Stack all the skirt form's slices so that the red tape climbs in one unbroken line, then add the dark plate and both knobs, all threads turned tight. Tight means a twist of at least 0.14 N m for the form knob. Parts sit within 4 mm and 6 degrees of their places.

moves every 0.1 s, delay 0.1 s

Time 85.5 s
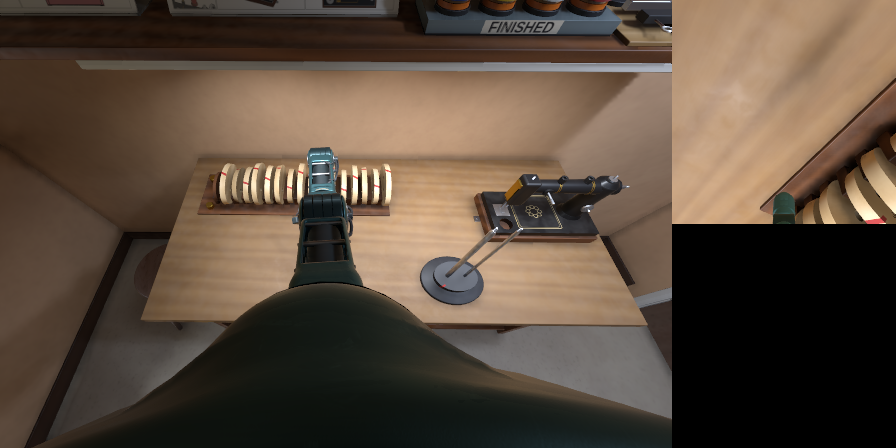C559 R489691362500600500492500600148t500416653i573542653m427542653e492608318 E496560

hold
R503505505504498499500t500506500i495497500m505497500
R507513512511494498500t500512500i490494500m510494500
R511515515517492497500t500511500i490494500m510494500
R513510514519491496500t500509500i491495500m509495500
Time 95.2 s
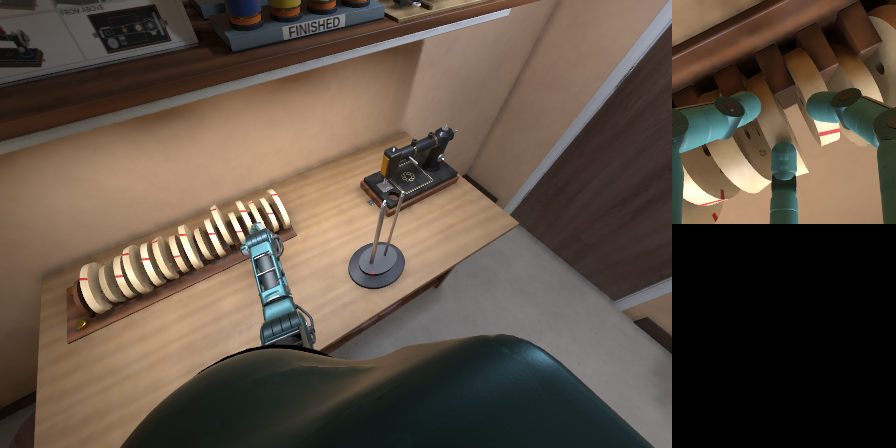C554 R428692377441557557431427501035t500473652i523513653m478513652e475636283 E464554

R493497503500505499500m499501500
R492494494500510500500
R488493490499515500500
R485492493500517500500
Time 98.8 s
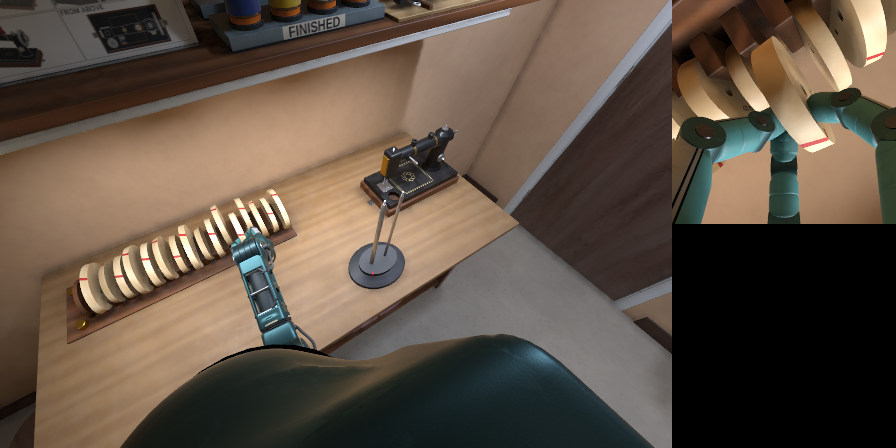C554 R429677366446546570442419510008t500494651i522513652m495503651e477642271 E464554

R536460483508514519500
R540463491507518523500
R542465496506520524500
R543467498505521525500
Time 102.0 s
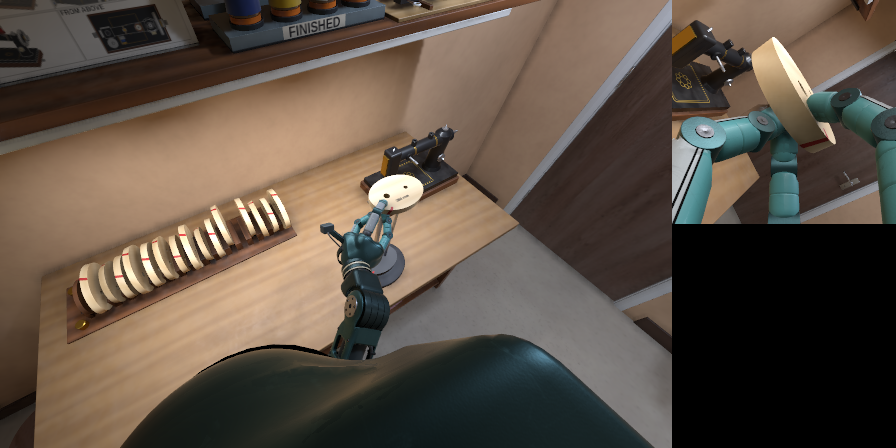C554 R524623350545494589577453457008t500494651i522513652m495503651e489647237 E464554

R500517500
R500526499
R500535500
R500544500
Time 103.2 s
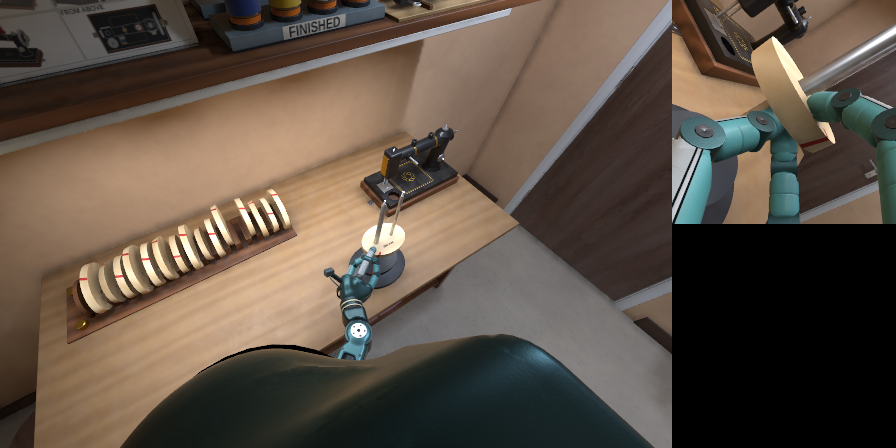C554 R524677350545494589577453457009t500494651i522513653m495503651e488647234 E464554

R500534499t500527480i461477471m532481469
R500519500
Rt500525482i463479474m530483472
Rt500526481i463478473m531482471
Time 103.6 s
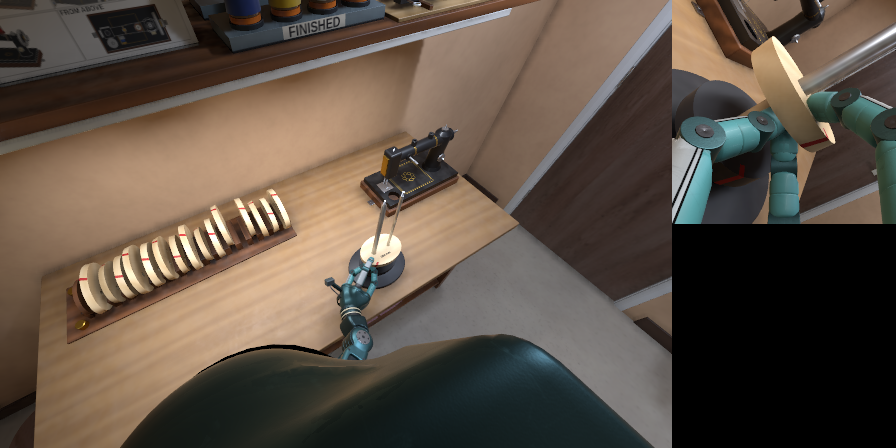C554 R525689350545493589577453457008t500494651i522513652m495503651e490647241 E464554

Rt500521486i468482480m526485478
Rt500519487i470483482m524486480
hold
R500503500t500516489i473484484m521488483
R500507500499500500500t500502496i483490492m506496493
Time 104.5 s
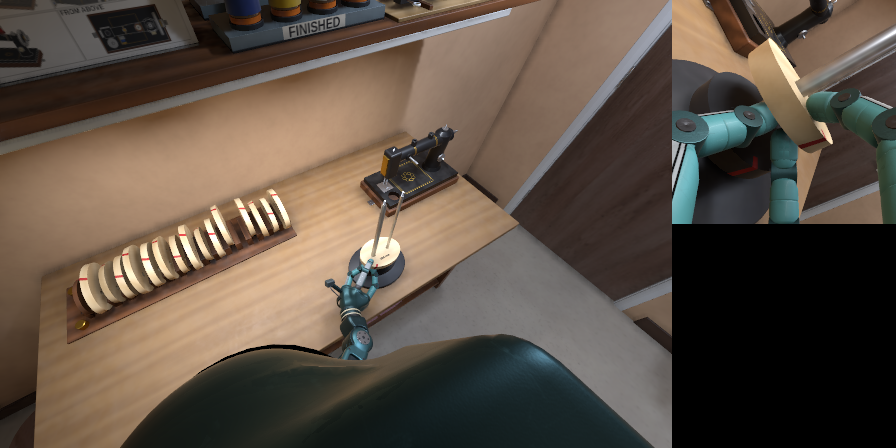C554 R524692350545497589578453459022t500483651i522513652m487507650e491647242 E464554

R499505499494500502500t500496500m495503501
R499504499493500502500t500502500m499500500
R500502500493500503500t500503499i498499499m503498499
R500501500492500503500t500508497i491495496m510494496
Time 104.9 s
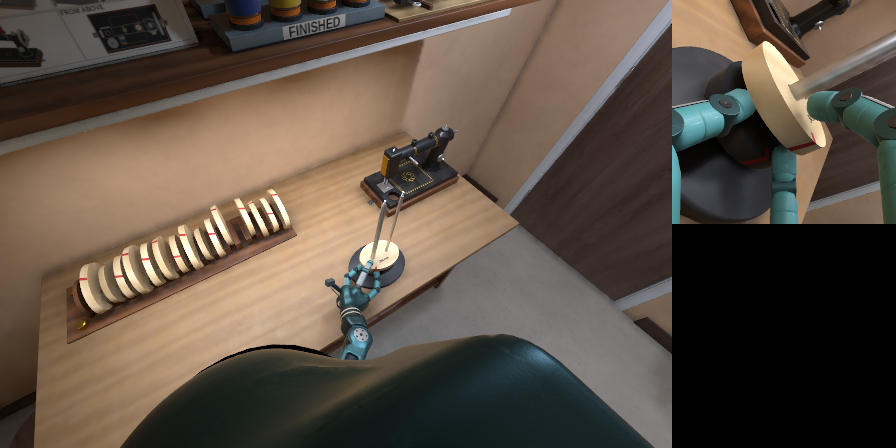C554 R524695350545505589579451463039t500471653i523513653m475514653e490647241 E464554

R499500498492500503500t500501500i501500500m501499500
R497499495491500504500t500500501i502501501
R496499492491500505500i505503502m496502502
R496499491491500505500i502501501
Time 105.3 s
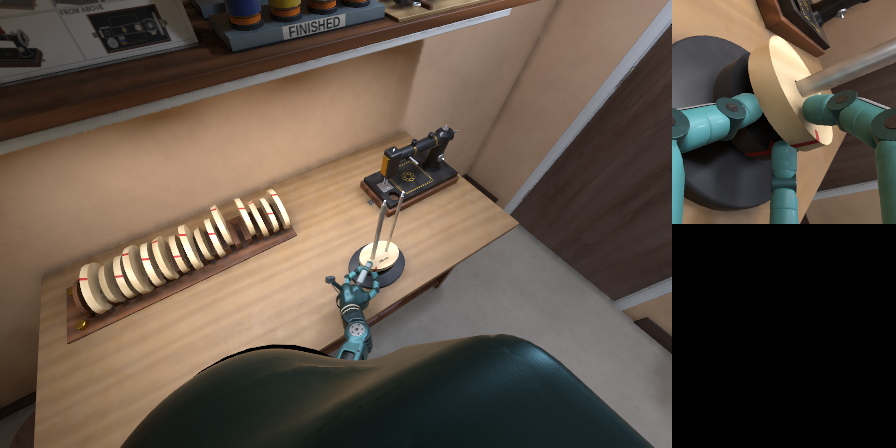C554 R524695349544518588581451469033t500474652i521512652m479512652e489647238 E464554

R497503493492500504500
R499510497
R500514501
R501513503
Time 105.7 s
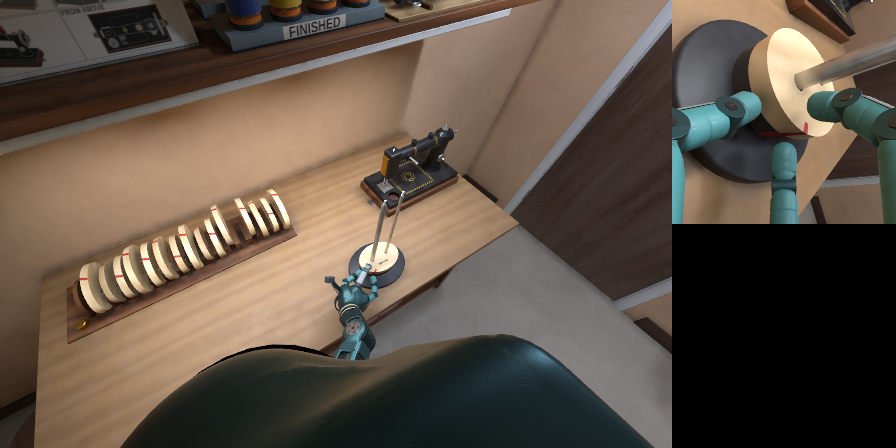C554 R523697346543529585584452474036t500474653i523513653m477513653e488647236 E464554

R501509503
hold
hold
hold
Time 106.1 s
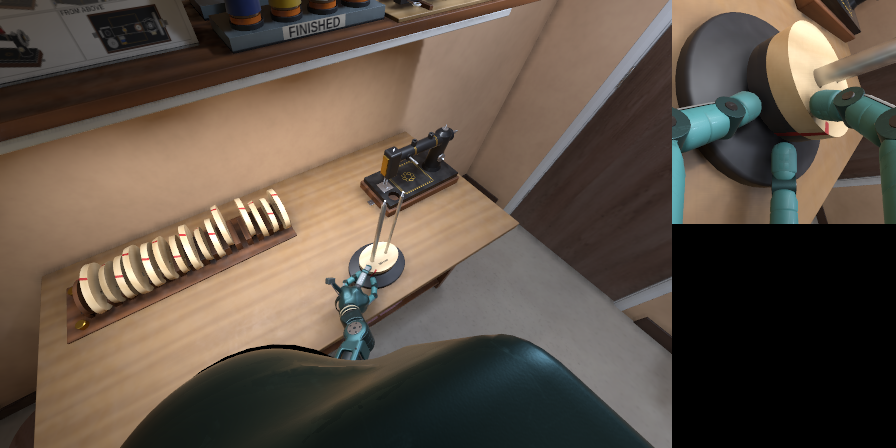C554 R523701347543529585584452474037t500474653i524514653m477513653e489647238 E464554

Ri498499499
R497497495i497498499
R490489486500499499500
R479486485499494493500
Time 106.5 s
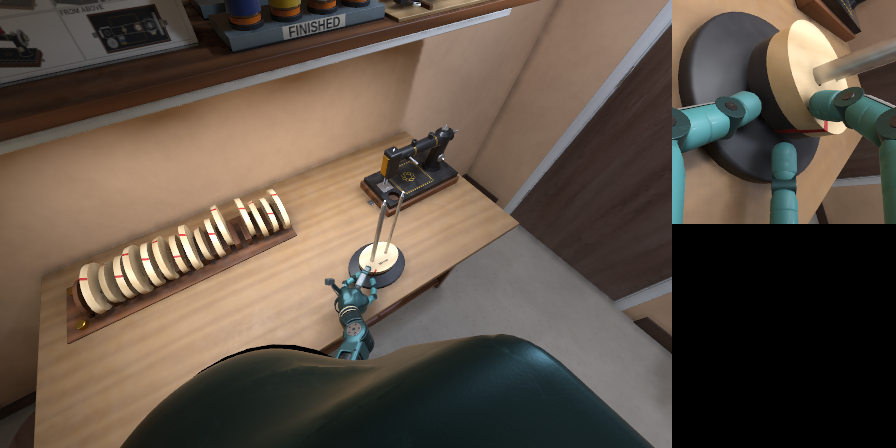C554 R522700345543529585584452474036t500474653i523513653m477513653e489647237 E464554

R468488493499487484500i499500500
R462491502499481477500i501500500
R459491505500478474500
R459489507501478473500
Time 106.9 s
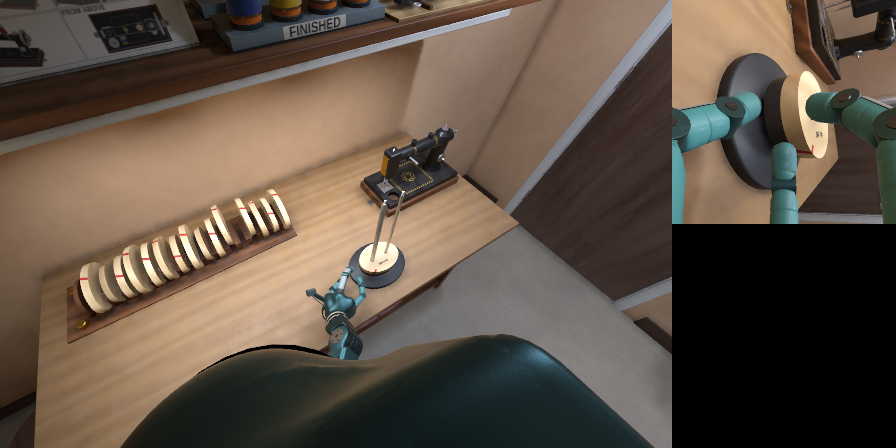C554 R508695344531521593573432491036t500474653i522513652m477513653e487646230 E464554

R460487507503478472500
R462486507504478472500
R464484508505479472500
R466482510506480472500
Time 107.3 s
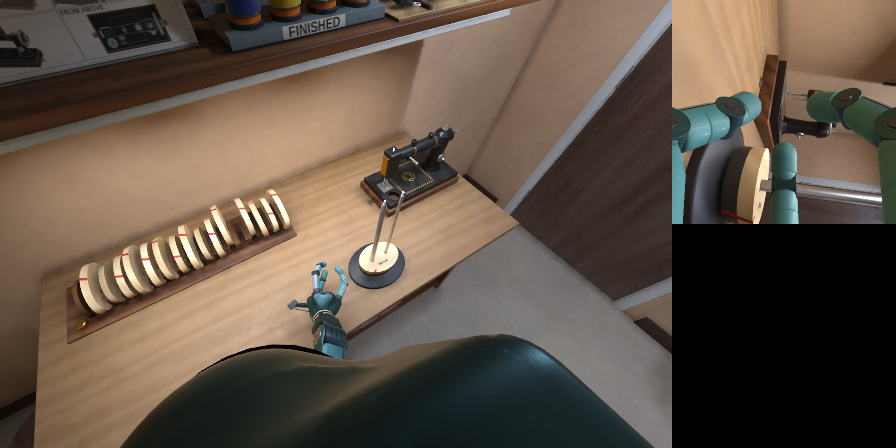C554 R490689346506509599539408506036t500474653i523513652m477513653e490646228 E464554

R467481510507481471500
R467482509507481471500
R467482508508481471500
R467482506508482470500
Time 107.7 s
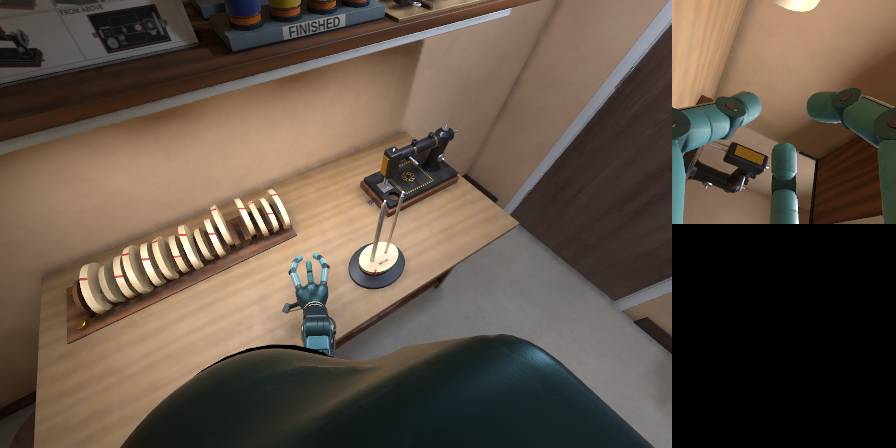C554 R475681350479502598496400501036t500474653i523513652m477513653e492646229 E464554

R466483504508483470500
R465484503509483471500
R464485502510483471500
R463486500510483470500
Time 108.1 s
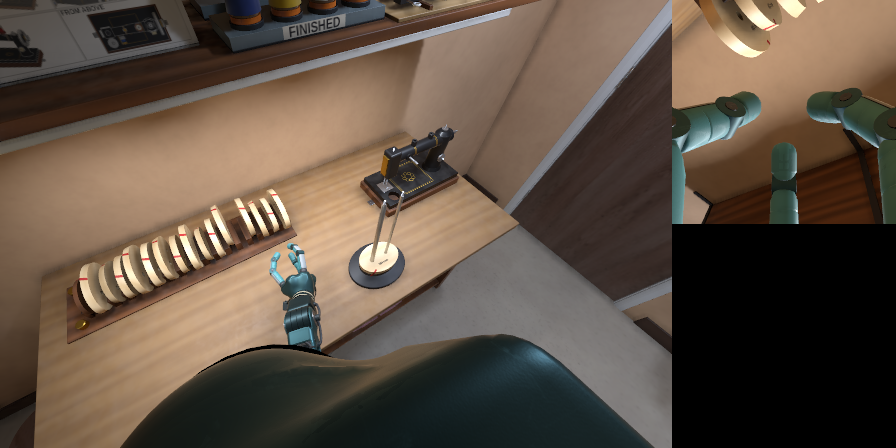C554 R460674352456504590456412482036t500474653i523513652m477513653e494647233 E464554

R462485498510484470500
R460485497511485470500
R459485497512485471500
R459485498513486471500
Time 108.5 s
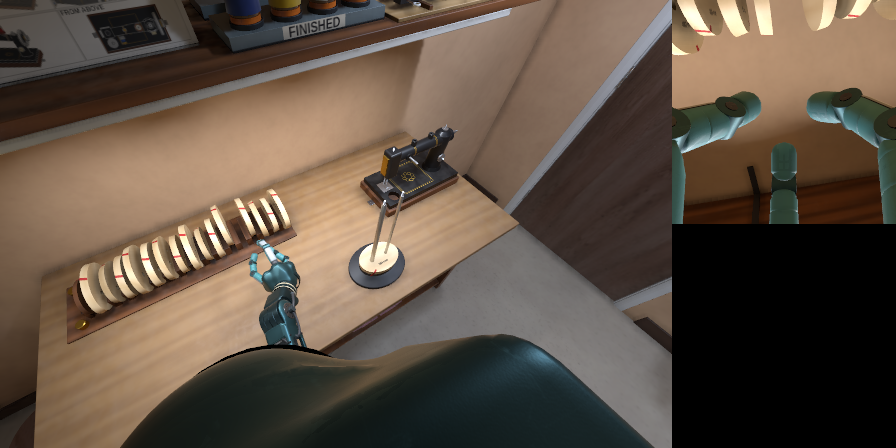C554 R442668350440514579430443457036t500474653i523513652m477513653e494647237 E464554

R458485498513487470500
R457485498514487470500
R456486498515488470500
R455486497515489470500
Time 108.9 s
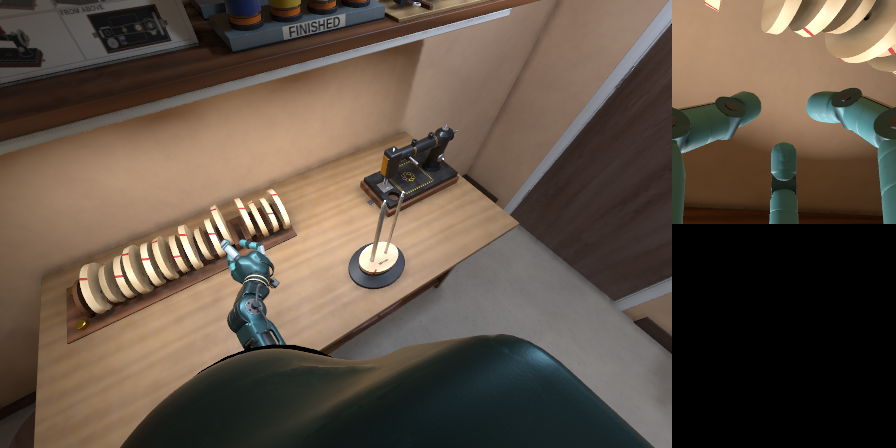C554 R424662349435527571425487435036t500474653i523513652m477513653e490647244 E464554

R455486495515490470500
R455487494516491470500
R455487492516491470500
R455487489516492470500
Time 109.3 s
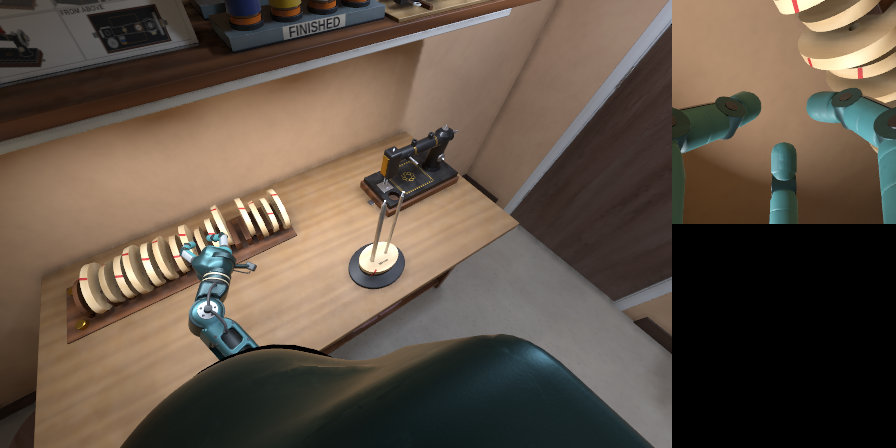C554 R405656347440539570440535428036t500474653i523513652m477513653e481646252 E464554

R456488486517493471500
R461489486515494474500
R469490487512495480500
R481492491508497487500
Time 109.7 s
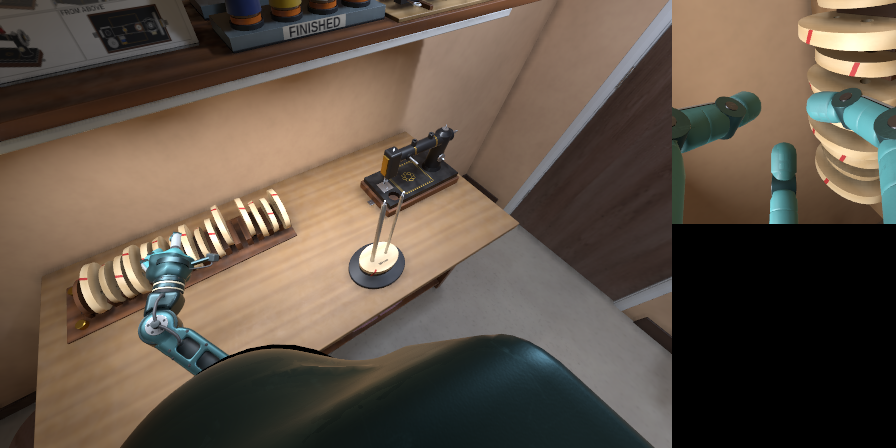C554 R388651341451546574468570436036t500474653i523513652m477513653e470644256 E464554

R492497496
R499499499501499499500
hold
R501500501
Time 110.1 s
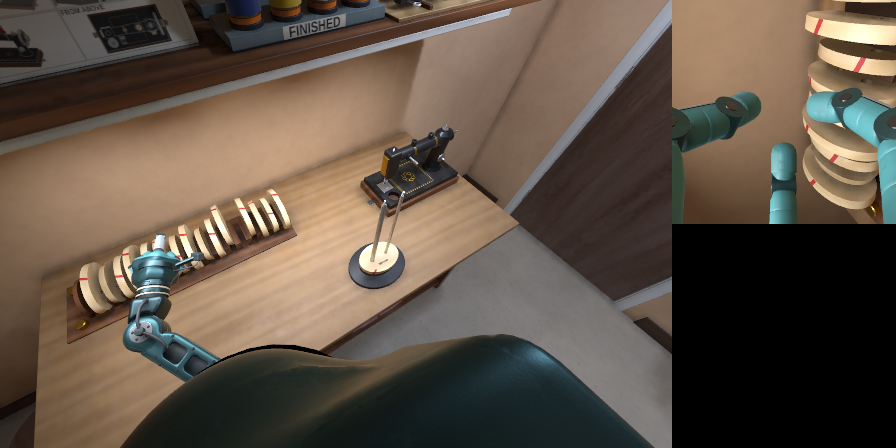C554 R384650339453545576475576440036t500474653i523513652m477513653e466643256 E464554

R500502501
R499506500e500506500
R500512500e500513500
R500519500e500519500
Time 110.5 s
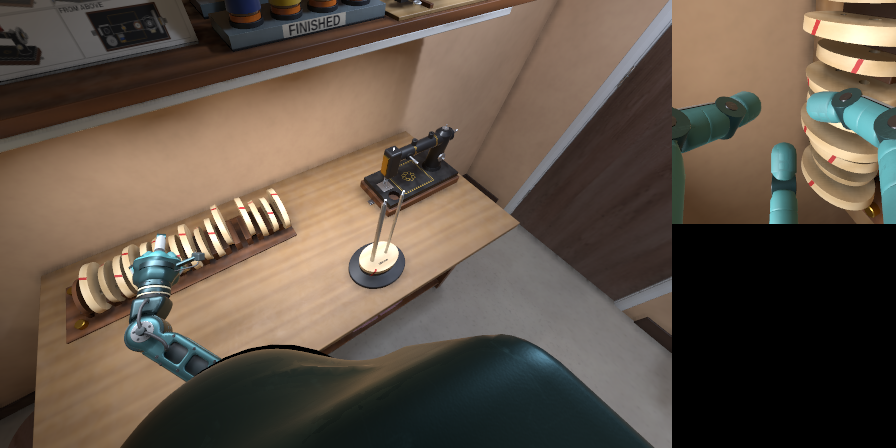C554 R384650340453545576475576439036t500474653i523513652m477513653e466642256 E464554

R500524500e500521500
R500527500e500522500
R500524500e500522500
R500522500e500522500
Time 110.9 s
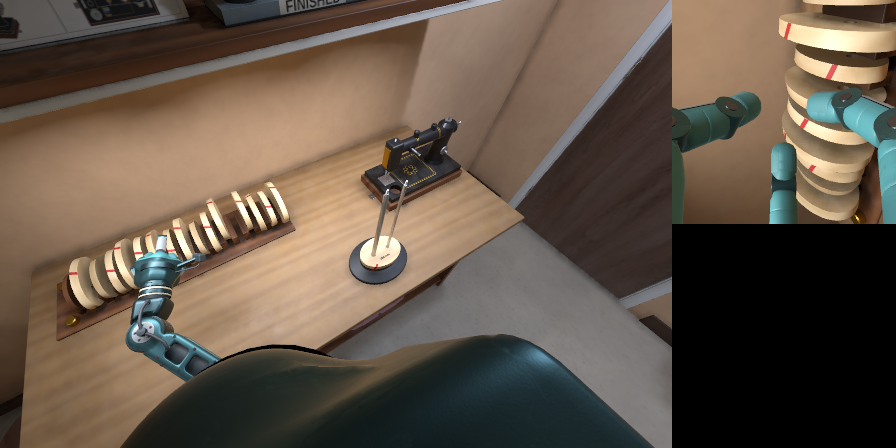C554 R385652340453545576475576439036t500474653i523513652m477513653e466642256 E464554

R500521500e500521500
R500521500e500521500
R500521500e500521500
R500521500e500521500
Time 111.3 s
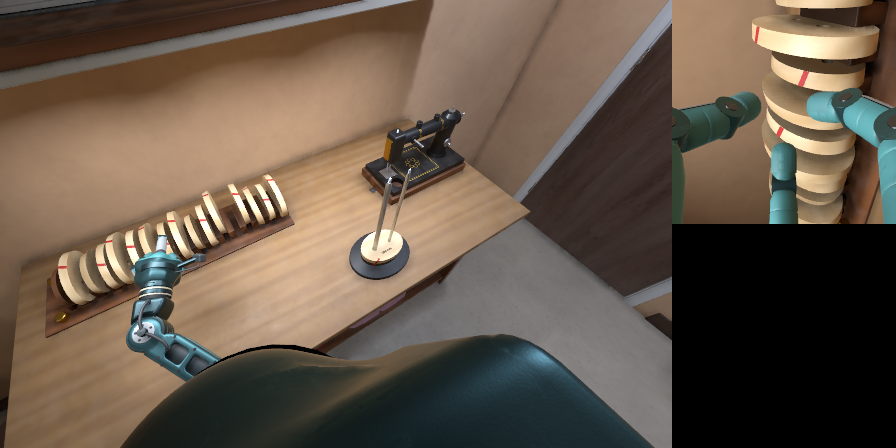C554 R384652340453545576475576440036t500474653i523513652m477513653e466642256 E464554

R500520500e500521500
R500521500e500521500
R500521500e500521500
R500520500e500521500
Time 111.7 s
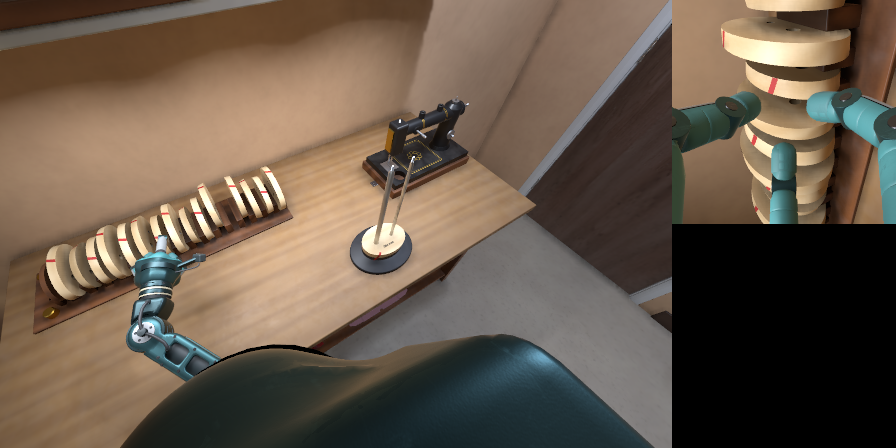C554 R384652340453545576475576439036t500474653i523513652m477513653e466642256 E464554

R500520500e500521500
R500517500e500521500
R500512500e499518500
R500505500e499510500
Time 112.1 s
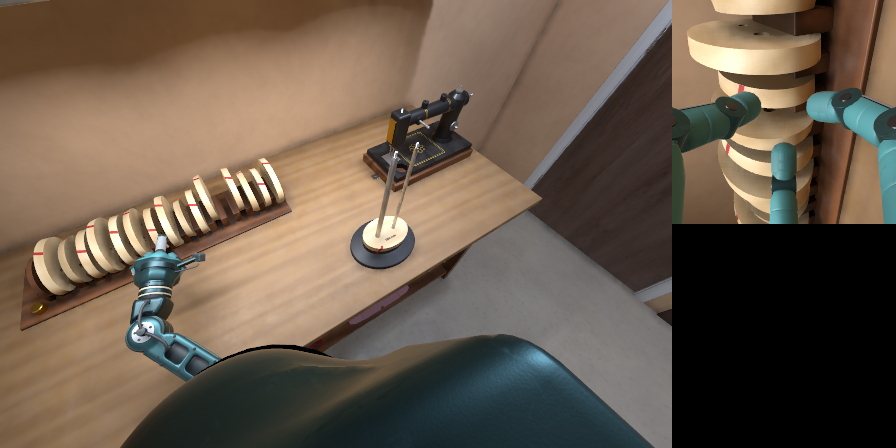C554 R385651340453545576475576439036t500474653i523513652m477513653e466642256 E464554

hold
hold
hold
hold
R494500500500506500500
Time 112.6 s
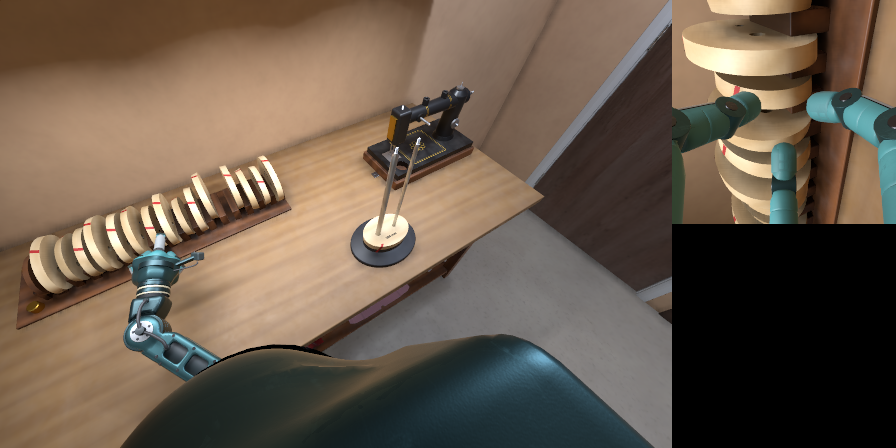C554 R384650340453545576475576439036t500474653i523513652m477513653e466643256 E464554

R488499500500513500500
R482498500500519500500
R480499500499521500500
R482498502500517500500
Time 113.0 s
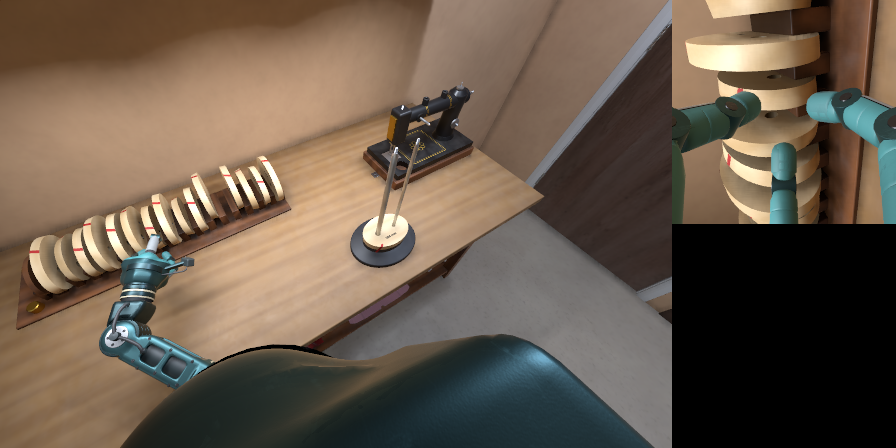C554 R380650340466545582465576444036t500474653i523513652m477513653e455638258 E464554

R486498506500511499500
R490499511
R492499514499501500500
R493501515
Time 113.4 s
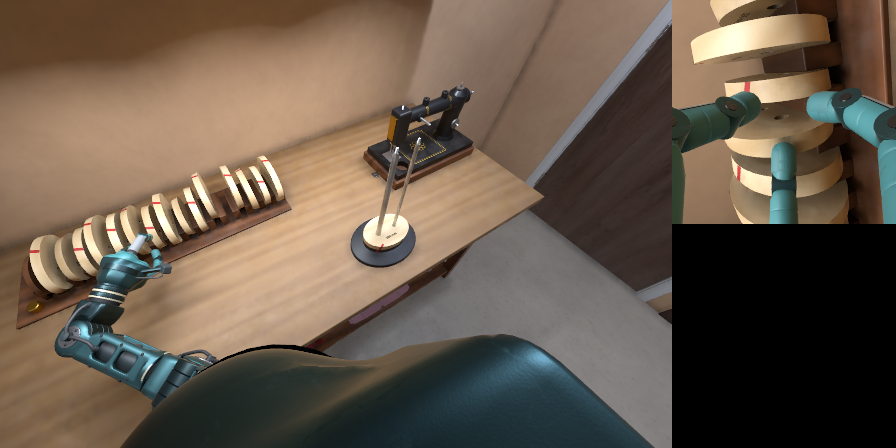C554 R374649342481545587456576452036t500474653i523513652m478513652e439627262 E464554

R493501511
R501502499500498500500
R511503488500495500500
R520505489500488500500
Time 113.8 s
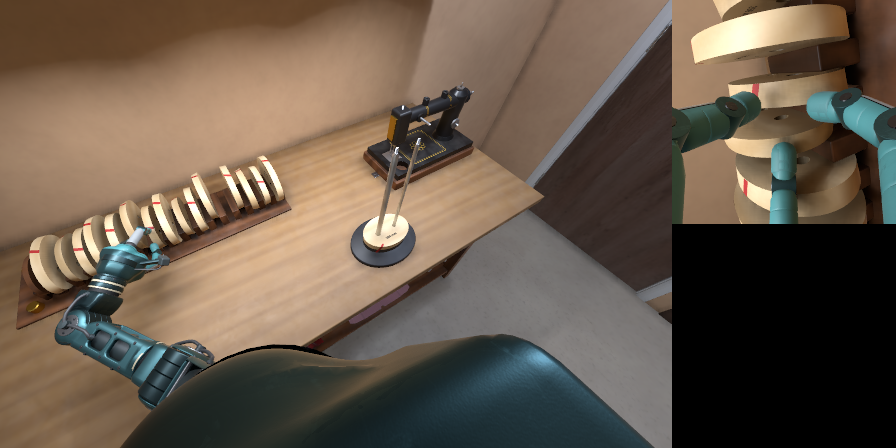C554 R373649346480545587457575451036t500474653i523513652m477513653e437625264 E464554

R523506497500480500500
R525508502500475500500
R524508503500474501500
R522507502501476501500
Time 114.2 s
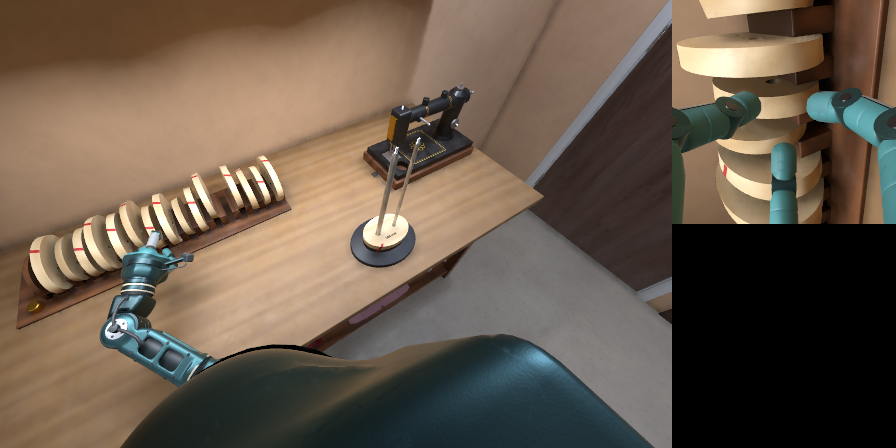C554 R381652343459546579471575441036t500474653i523513652m477513653e459640259 E464554

R519506502501478500500
R510504505500485500500
R500502510500492501500
R493501514
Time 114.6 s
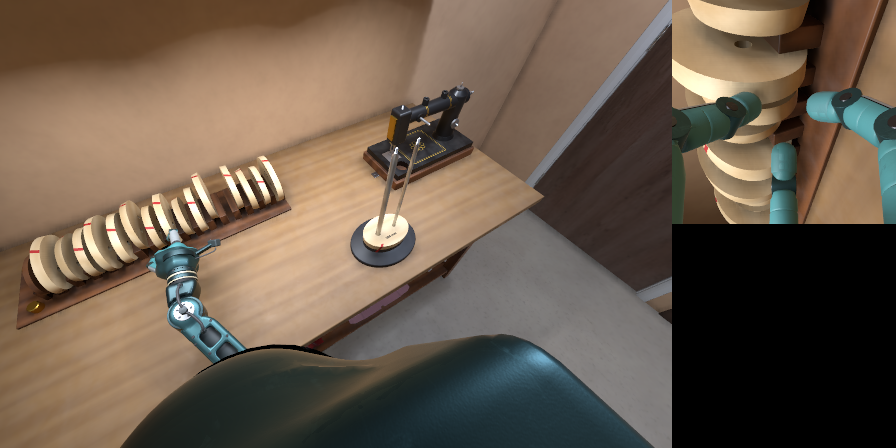C554 R388654344437546563490575435036t500474653i523513652m477513653e474645256 E464554

R491501516
R490500515
R491500512500501500500t500499500
R494498502500504500500
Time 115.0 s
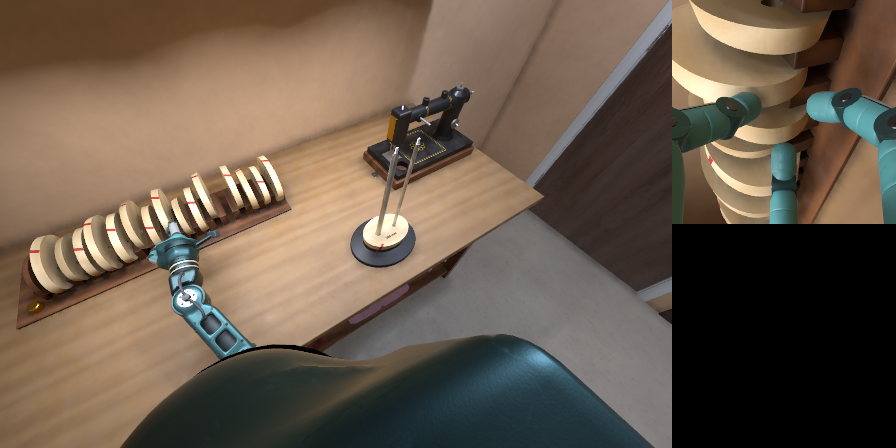C554 R385654350436545562491575435036t500474653i523513652m477513653e471643261 E464554

R495496492500509500500
R490493489500514499500
R485492493500517499500
R486496500500513500500
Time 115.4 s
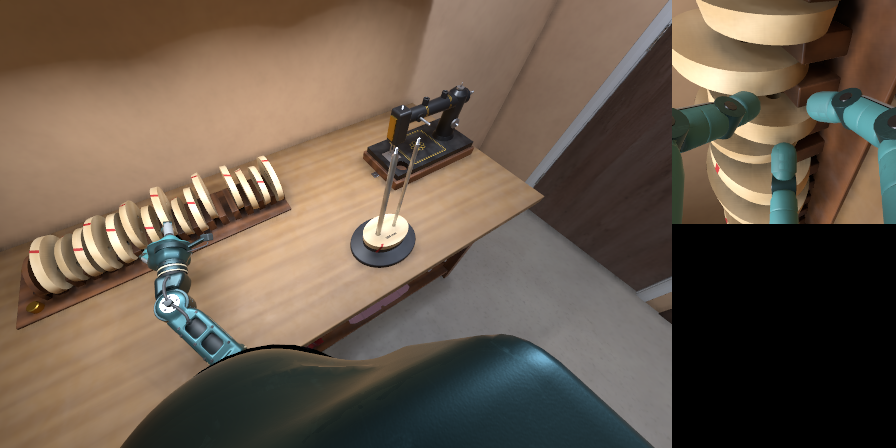C554 R382653349444545569483575437036t500473653i523513652m477513653e466642261 E464554

R489501506500507500500
R493505509
R495505509
R497503506
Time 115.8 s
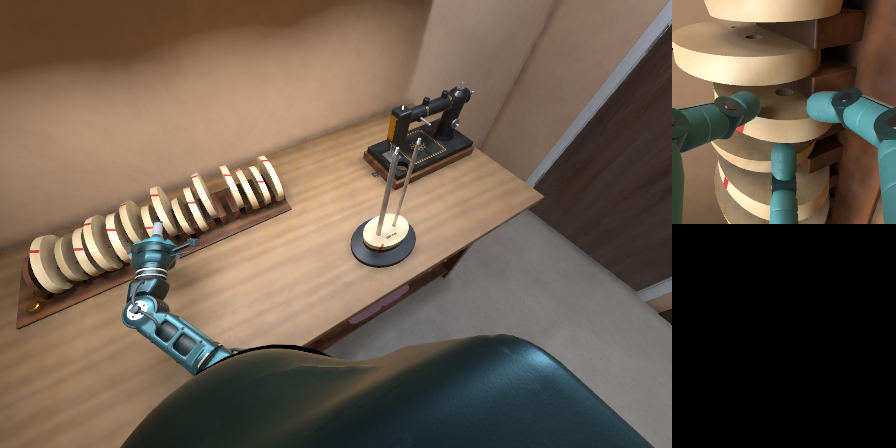C554 R377652351453545576475576439036t500473653i523513652m477513653e457638263 E464554

R498501502
hold
hold
Rt500505500i496498500m505497500
R500500500500499500500
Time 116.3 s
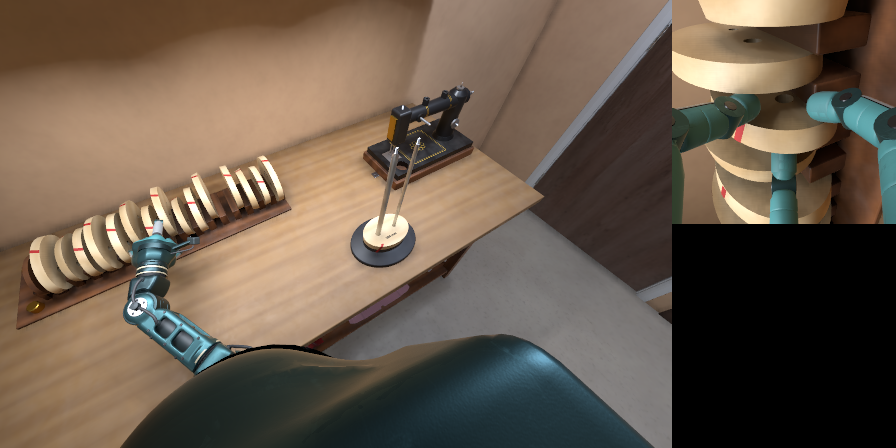C554 R376653352453545576475576439036t500473653i523513652m477513653e456637264 E464554

Rt500505500i496498500
Rt500505500i496498500m505497500
Rt500505500i496498500m501500499
Rt500506500i496498500
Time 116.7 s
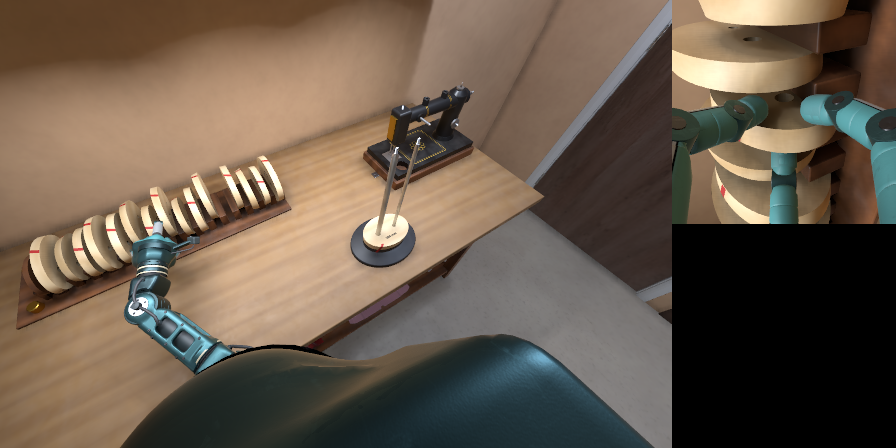C554 R376653352452545575476576439026t500479653i518511653m481511654e456637264 E464554

R501500501500499500500t500506500i500500499
Rt500506497i493496497m510494496
R501500501500498500500t500516491i479488487m526485486
R501500501500498500500t500525483i468481475m538479472
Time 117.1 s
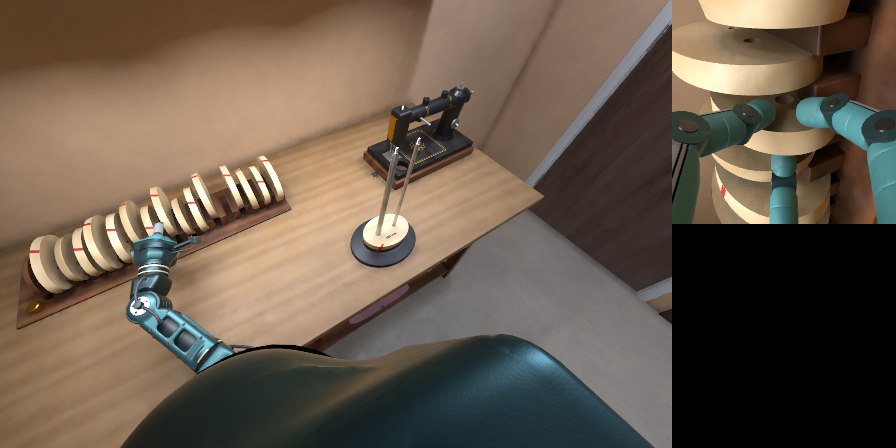C554 R376653352451545575477576439020t500484652i515508651m481511653e457637264 E464554

R502500501500497501500t500527482i468482473m540477467
R503500501500497501500t500520486i473485477m543476464
R502500501500497500500t500515490i475487480m541477469
R502500502500497500500t500517487i474485477
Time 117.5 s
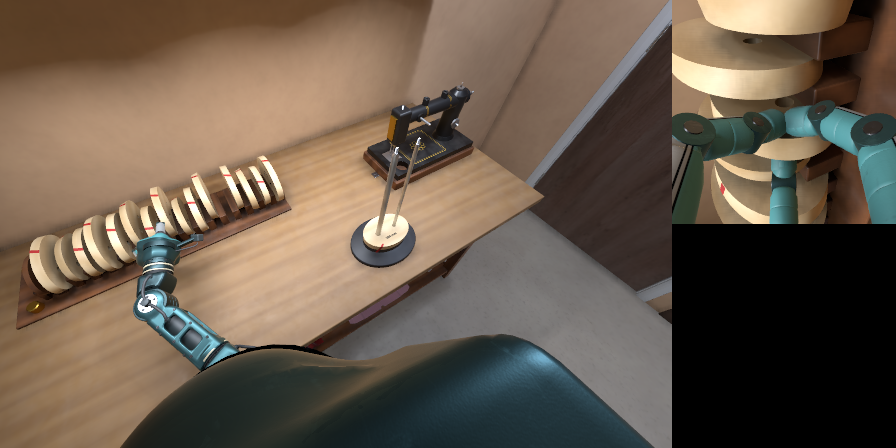C554 R377654353448545572479575438010t500494647i507504648m479512653e459638264 E464554

hold
hold
R501499501500500500500
R502498500
